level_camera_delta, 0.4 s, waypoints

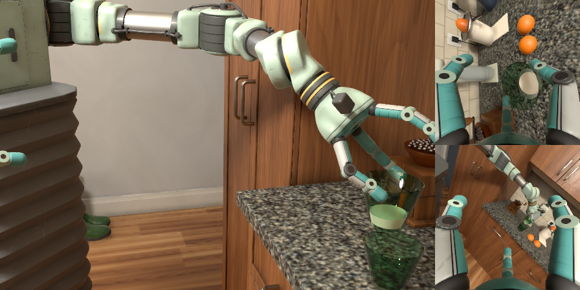R -284 143 623, 76 7 65, 65 -10 -75, 142, tips 0 -82 147, 71 41 147, -71 41 147. L 265 249 655, 65 61 -46, -75 40 -53, 105, tips 0 51 149, 62 -36 146, -50 -31 148. Camera 437, 0 31 95, 100 -1 0

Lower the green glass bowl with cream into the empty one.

R499499501500500500500 L509509492500500499485t500491499i500500500m508508500
